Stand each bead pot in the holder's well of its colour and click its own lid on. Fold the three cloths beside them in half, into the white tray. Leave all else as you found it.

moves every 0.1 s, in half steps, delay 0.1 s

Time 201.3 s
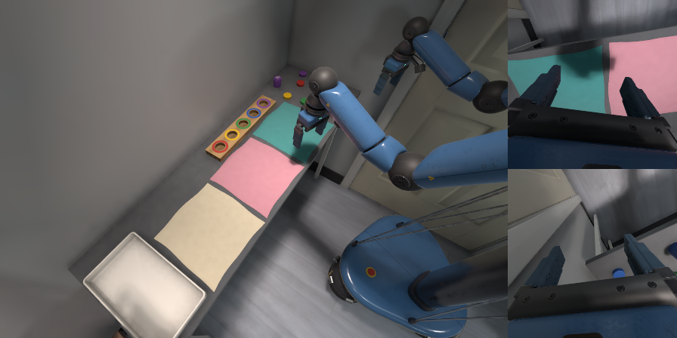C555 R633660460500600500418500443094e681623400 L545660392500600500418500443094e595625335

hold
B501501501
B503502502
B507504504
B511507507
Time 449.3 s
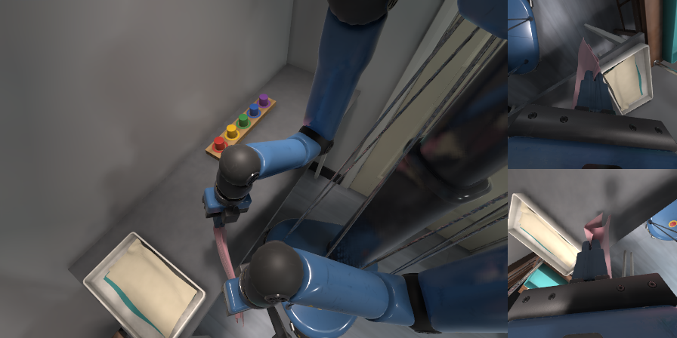C555 R475645310472596492592529528002e541628364 L488644265472596492409471472003e574628263

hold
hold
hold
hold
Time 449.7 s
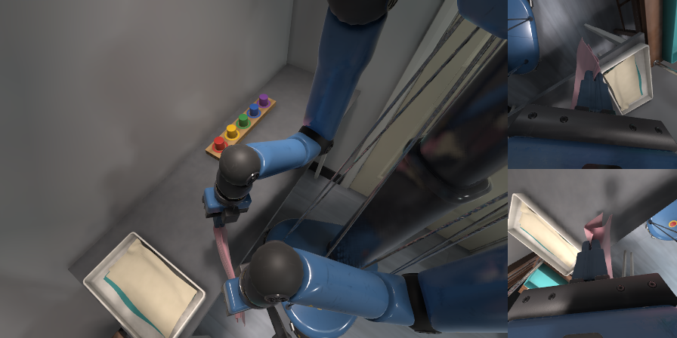C555 R475645310472596492592529528002e541628364 L488644265472596492409471472003e574628263

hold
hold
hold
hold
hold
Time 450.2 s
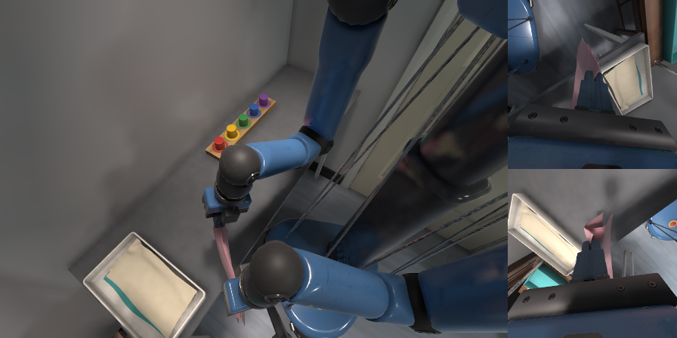C555 R475645310472596492592529528002e541628364 L488644265472596491409471472003e574628263

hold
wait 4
R494498506500498500500 L497500506500498500500
R486498512500496500500 L492500514500496500500
R474498522499492501500 L485498527499492501500
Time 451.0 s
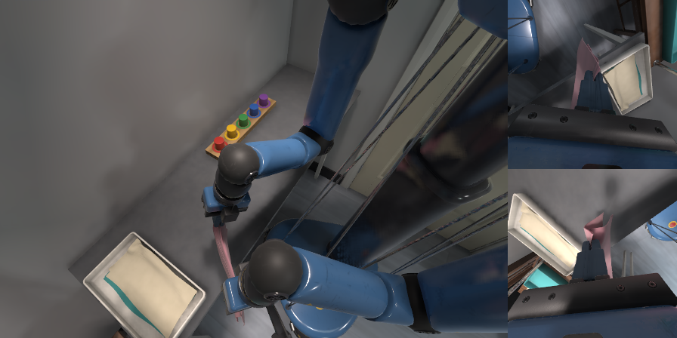C555 R474644311472596491591529529002e541628364 L488645266472596491409471471003e574628263

R460498533500488503500 L477498539500490503500
R446498542500486503500 L468498550500486503500
R434498548499484504500 L460496559500482503500
R425498549499480504500 L455498564499480504500
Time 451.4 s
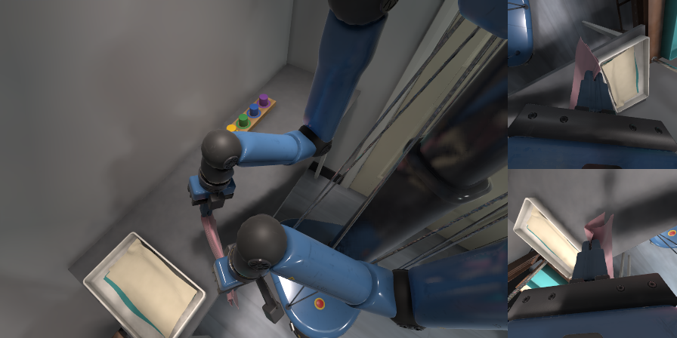C555 R464644318472595488588531537002e539628364 L482644275471595488412469463003e568627265

R420496551497478506500 L452498567499478504500
R422496547497476506500 L456496563497476506500
R427496538499476507500 L461496557497476506500
R438496527499478507500 L470498549497478506500
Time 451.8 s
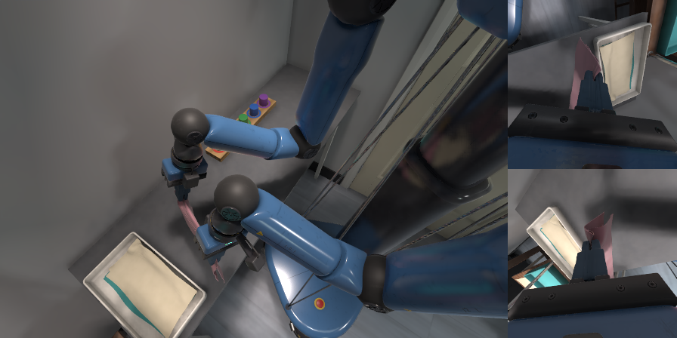C555 R447644329471594481579535551002e532627362 L472644290471594481421465449003e556625272

R449496515497478506500 L478498537497478506500
R458496501496478504500 L486500523497478506500
R460496484496478504500 L489500509496478504500
R451496456496476507500 L477500483496478504500
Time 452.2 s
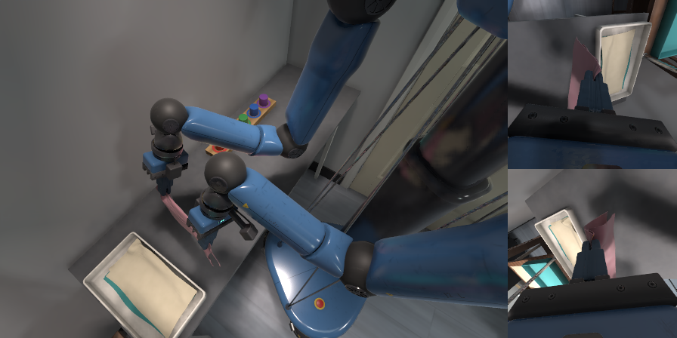C555 R435643331472592473568539562002e523626361 L467644297471592473433460438003e550622277

R439496433494476506500 L464500460496476504500
R433498419496480504500 L452500443496480504500
R433498416494486506500 L448502436494486506500
R441498423494492506500 L451502436494490506500
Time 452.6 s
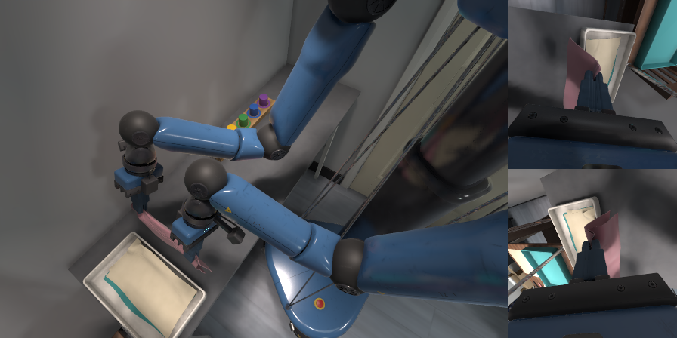C555 R422643316473590466555544571002e510622357 L459644287473590465445456429003e544620278

R449500432493496504500 L455502440496494504500
R455502437493498504500 L456504441494498503500
R455504437496498504500 L456508441493500504500
R455508437496498504500 L456512441494500506500
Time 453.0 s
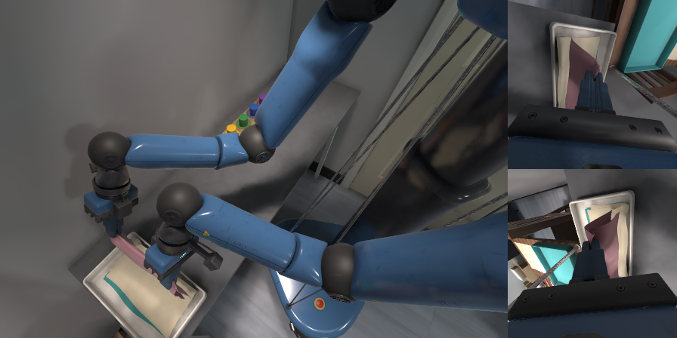C555 R410643301472588461551548571002e500616351 L448645274472588461449452429003e538618275

R456512439493500504500 L456514439496498504500
R459516439493500504500 L458518440494498503500
R461518443494500506500 L462520444493500504500
R465520450494502506500 L467520451494502506500
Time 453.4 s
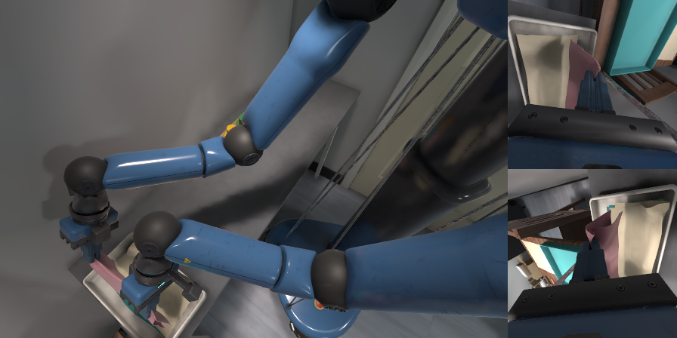C555 R401646288470585457549552570002e492610344 L439649260470585457451448431003e534616272

R471520458 L471522458496500504500
R478518468497500503500 L478520468497500503500
R483516475497500503500 L484514476497500503500
R488512483 L488510486
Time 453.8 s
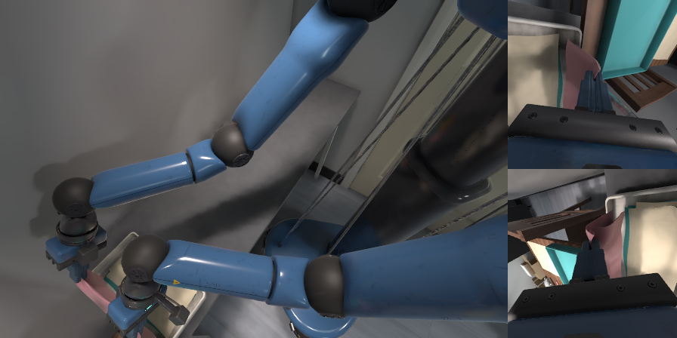C555 R394651279468583455548556568002e486604340 L433654252468583455452444432003e531615269

R494506492499500501500 L494506492
R499504499 L500504497
R503504503 L501504501
R504506504 L504506504
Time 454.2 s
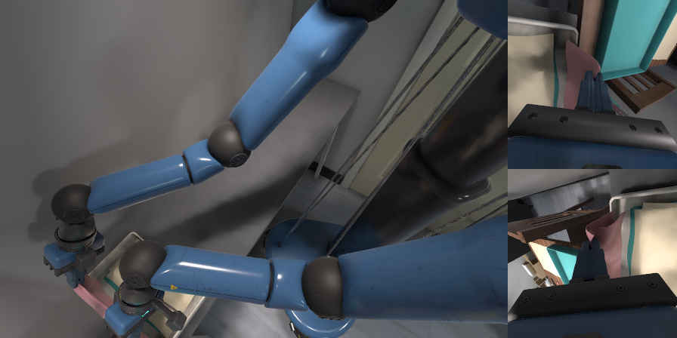C555 R393652277467583454547556568002e485603338 L431655250467583454452444433003e530614268

R504508507 L504508507
R509508511 L509508511
R510506515 L512508514
R515506520 L515506520
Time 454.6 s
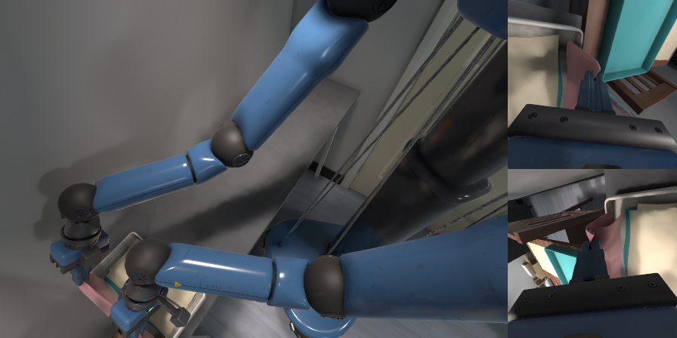C555 R395654279467583454548556568002e486604339 L433657252467583454452444433003e531615269

R517508522 L516506524
R517510522501500499500 L516510524
R516512521 L517512522501500499500
R515512522 L516512521
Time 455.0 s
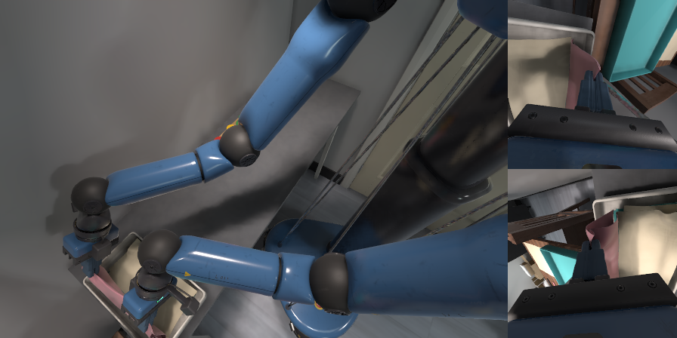C555 R398656284468583455548556568002e490608342 L436659257467583454452444433003e534616270

R515514522501500499500 L515512522501500499500
R516514521 L516514521501500499500
R516516521501500499500 L516514521501500499500
R515518520501500499500 L515516520503500500500
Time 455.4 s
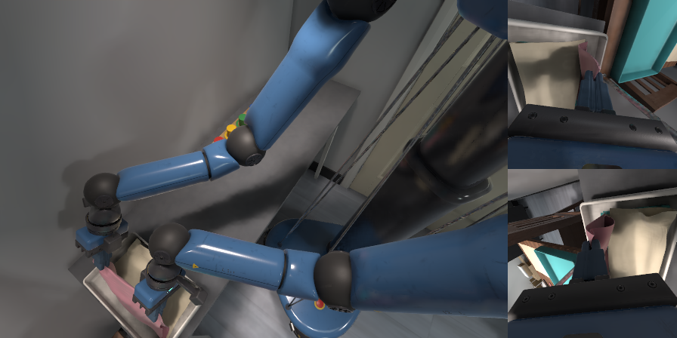C555 R401660289468584455549555568002e493611345 L440662262468584455451445432003e536618271

R513520518501500499500 L513516518504500499500
R512522517501500499500 L512518517
R512524517504500499500 L512520517501500499500
R512526517 L513520515501500499500
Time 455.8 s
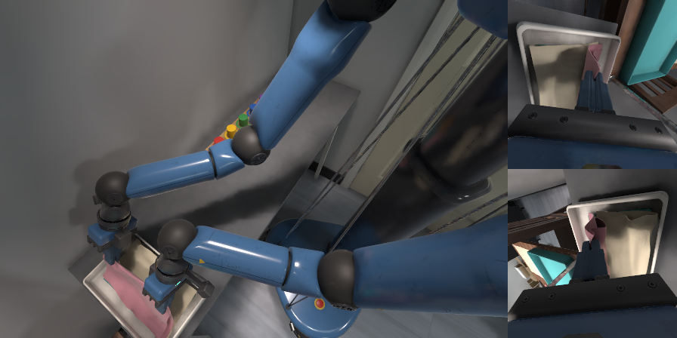C555 R404664293469585457549553569002e496614347 L442666266469585457451447431003e538619272

R512524514501500499500 L513520515503500497500
R512526514503500497500 L510520515503500497500
R512526514 L509520514504500499500
R509526514504500499500 L510522513504500499500
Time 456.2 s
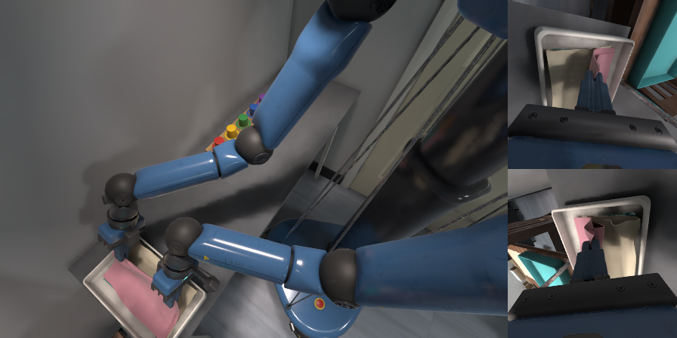C555 R407670296471586459550551570002e498615349 L445671269471586458450449430003e539619273

R509524514504500499500 L510522513504500499500
R510518513 L509518514
R510514513501500499500 L510512513501500499500
R507510513 L509508511
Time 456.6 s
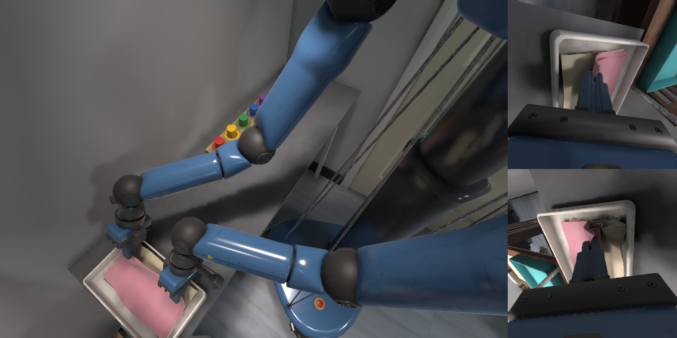C555 R409675299472587460551549571002e500616350 L447675272472587461449451429003e540619273

R507508510 L507508510
R504504507 L506506506
R501502504 L503502503
R501500501
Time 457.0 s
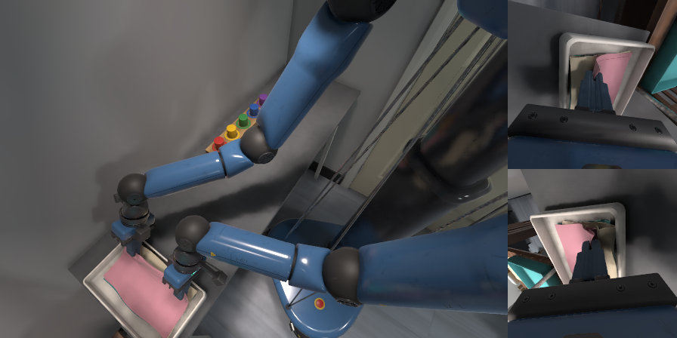C555 R410677301472588461551548571002e501617351 L448677274472588461449452429003e541620274

L501500501
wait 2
R501498501
R503498503 L501500501
R503498506501502499500 L503500503
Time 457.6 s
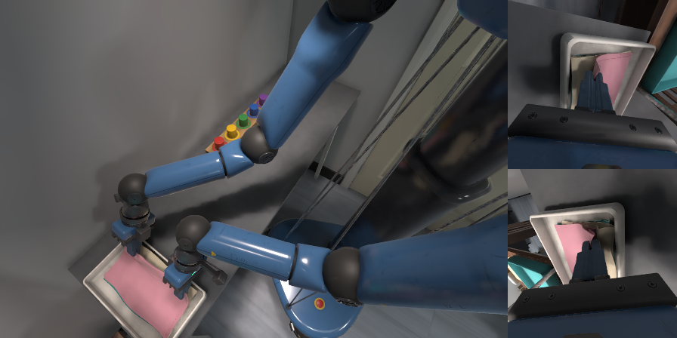C555 R410677301472588461551548571002e502617351 L448677274472588461449452429003e541620274

R506498508 L504500504500502500500
R506498508500502500500 L504500507
R506498508 L504500507500502500500
hold
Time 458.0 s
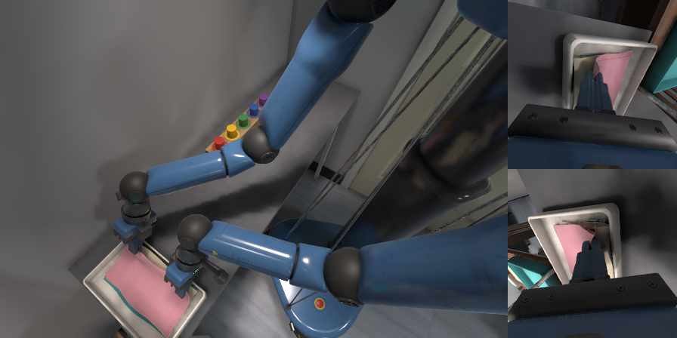C555 R411676303472588461552548571002e503618352 L449677275472588461448452429003e542620274

R503498503 L501500501
hold
hold
hold
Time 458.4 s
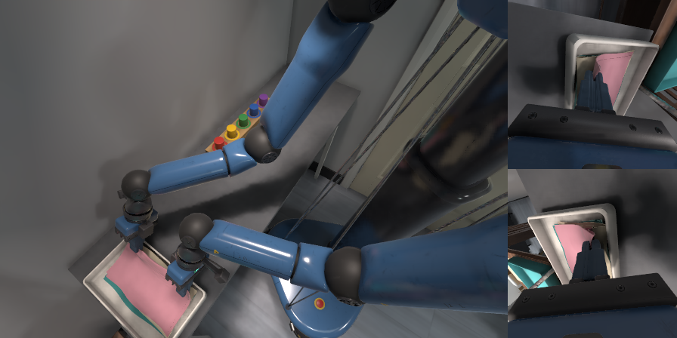C555 R412676303472588461552548571002e504618352 L449677275471588461448452430003e542620274

R500500500500502500512 L501500501500502500512
hold
L500498500
hold
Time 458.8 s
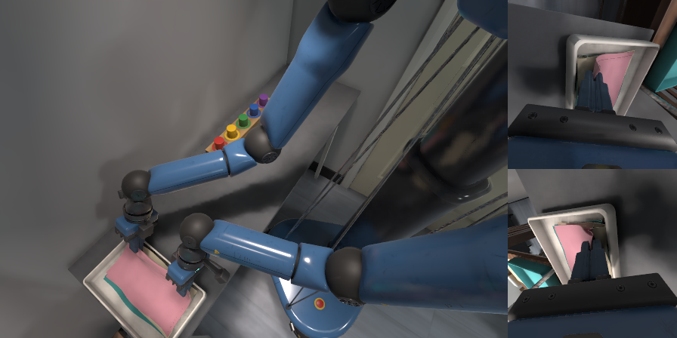C555 R412676303471588462553548570011e504618352 L450677276471588461447452430006e543620274

hold
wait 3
R501496501 L501498501
R501494501 L501494501
R503490503 L503488503
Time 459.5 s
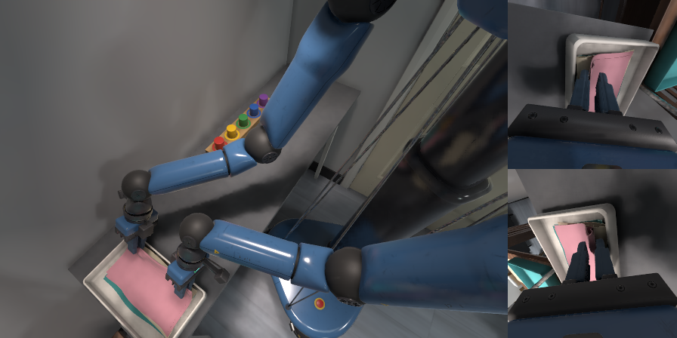C555 R412676304471588462553548570014e504619352 L449677276471588461447452430015e543620274

R504484504500498500500 L504482504501498499500
R506480506501498499500 L506478506
R504478507501500499503 L506476508501500499503
R504478507501500499500 L506476508501500499500
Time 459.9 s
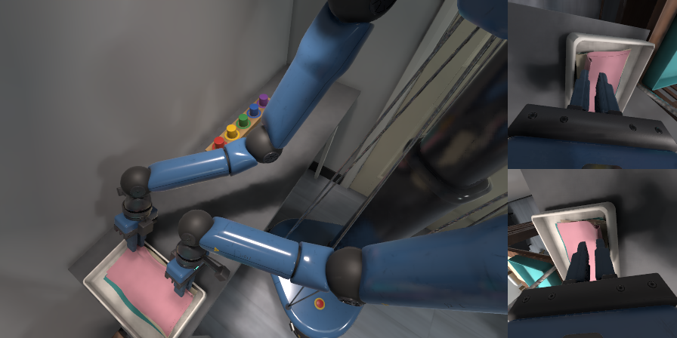C555 R412673304472588462552548571014e505619352 L450673276472588462448452429015e543620274

R506476506501498499510 L506476508501498499509
R504476504503498500500 L506476508501498499500
R503476506504498499504 L504476507503498497511
R503478506 L506478506
